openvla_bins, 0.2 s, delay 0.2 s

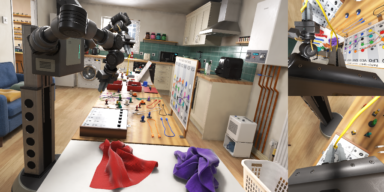R -237 -38 1093, -45 72 53, 67 -12 73, 12. L -89 -248 1159, 27 86 -43, 87 -3 49, 3. Base. Camera 1215, 10 -97 -23

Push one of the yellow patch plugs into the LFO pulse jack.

124 151 133 128 128 128 1 122 148 137 126 142 130 0 128 128 128
